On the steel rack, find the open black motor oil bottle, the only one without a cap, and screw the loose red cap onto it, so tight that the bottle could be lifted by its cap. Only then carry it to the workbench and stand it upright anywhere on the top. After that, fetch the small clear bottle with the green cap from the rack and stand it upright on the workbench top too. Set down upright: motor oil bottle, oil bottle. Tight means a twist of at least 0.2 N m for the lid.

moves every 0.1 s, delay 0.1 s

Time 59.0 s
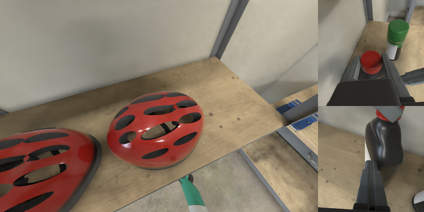C557 R494697296444554563575501566000e541630207 L491676309563556555566501424039e449627216

R509497486500503499500
R515495469500505499500 L499505495
R530496459500511499500 L499497496498500501500
R540502460499516499500 L499489499498497501500
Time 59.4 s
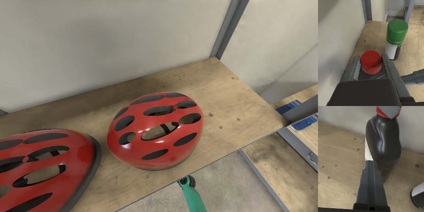C557 R497696290447555564577500564000e543632200 L491676309563556554564501423039e449627216

R549504468499521500500 L500484501498493500500
R553505475499522500500 L502480503500489500500
R553505477499523500500 L506484492501485499500
R553506475499523499500 L511490476501483500500
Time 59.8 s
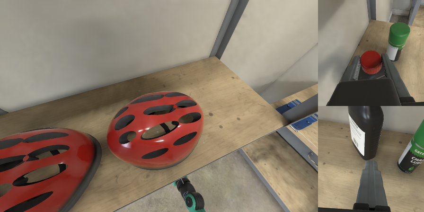C557 R514697279463556574590501544000e547635181 L491672308557558558571500430039e450628214

R553506474499523499500 L518492461501484499500
R554506474499522499500 L523493453501488499500
R554506475499522500500 L528493448501495498500
R554506474499523500500 L531495447501502498500
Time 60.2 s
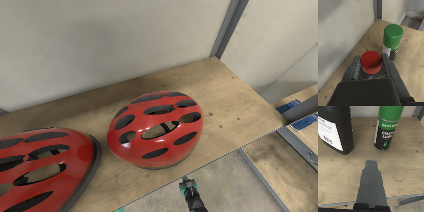C557 R532699270484558580598500519000e549634169 L497670295545558568583501444039e452634197

R554505473498523500500 L534496447500510499500
R554505473498523499500 L535497447500515499500
R554505472498523499500 L535496449500517499500
R553505472499523499500 L533497451500517499500
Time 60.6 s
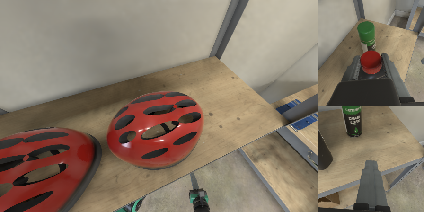C557 R550701260506560580600500492000e549632160 L509669276553558562576500435039e449635185

R553504470499523500500 L530497456500516500500
R553504470499523500500 L527497460500515500500
R553504469499523500500 L524497466501513499500
R552503468499523500500 L520497470500512499500
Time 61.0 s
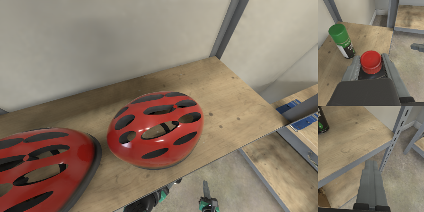C557 R567703250526561575594500466000e545630154 L519668261563558552563500423039e445635179

R552503466498524500500 L516498476500510499500
R552503465498524500500 L513497481500508500500
R552504465498523501500 L508498489
R551504464499522501500 L504498495
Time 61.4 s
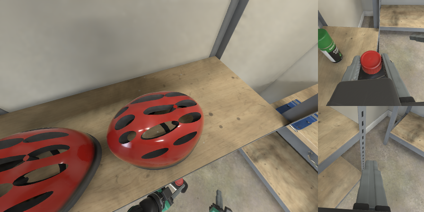C557 R585704239545562564581500442000e537629154 L525668252569558544554500416039e444635178

R547503467499520500500
R542502470499517500500
R535502475499514500500 L500498500500500499500
R527502480499511500500
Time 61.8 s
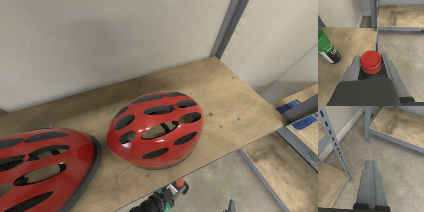C557 R600705228558563551566500425000e529630160 L525668251569558544553500416039e444635178

R516501487
R508501493500503500500
R503500497
hold
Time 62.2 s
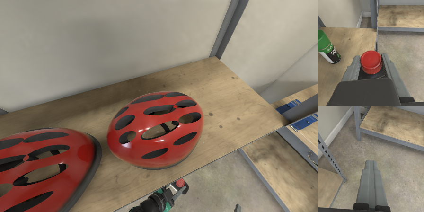C557 R605705224561564547561500421000e527631165 L525668251569558544553500416039e444635178

hold
hold
hold
B502497497
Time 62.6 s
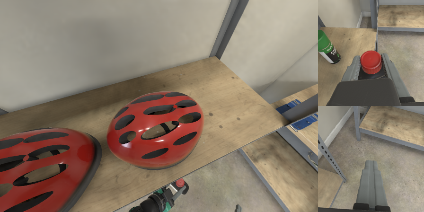C557 R605705224561564547561500420000e527631165 L525668251569558544553500416039e444635178

B504491492
B508484486
L502498501501500499500 B511477481
B515470475
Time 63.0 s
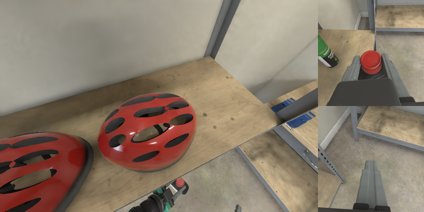C557 R605705223561564547560500420000e526631165 L525668251569558543553500415039e443635177

B517464469
B520458464
B522453459
B525448455
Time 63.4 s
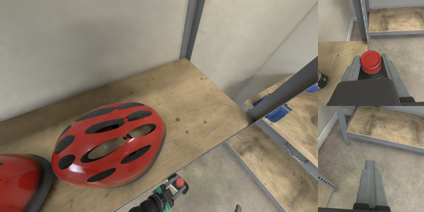C557 R605705223561564547561500420000e525631164 L525668251569557544553500415039e441635176

B526444451
B528439448
B529436446
B530433443
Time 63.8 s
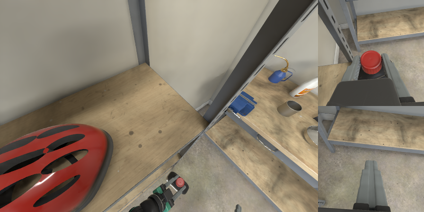C557 R605705224561564547561500420000e524631164 L525668251569557544553500415039e441635175

B530432441
B531430440
B532430440
B532430440
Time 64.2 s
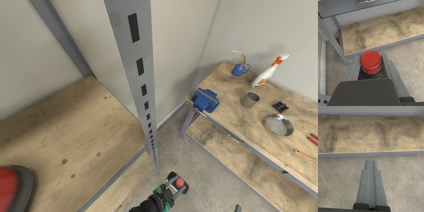C557 R605705224561564547561500420000e527631165 L525668251569557544553500415039e444635178

B531430441
B530432442
B530434444
B529438446
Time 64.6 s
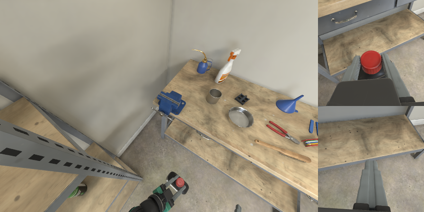C557 R605705224561564547561500421000e524631164 L525668252569557544553500416039e440635175

B527441450
B525445453
B523450457
B521456461
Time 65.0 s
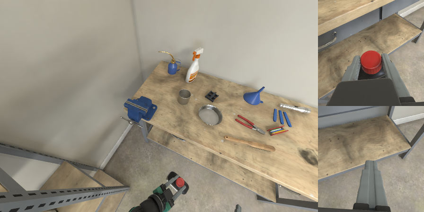C557 R605705224561564547561500420000e524631164 L525668251569557544553500416039e441635176

B518461466
B516467472
B513474477
B510481483
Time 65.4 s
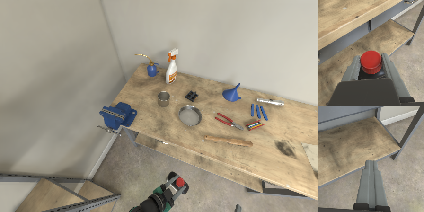C557 R605705224561564547561500420000e525631165 L525668251569557544553500416039e442635177

B507487489
B503493495
hold
hold
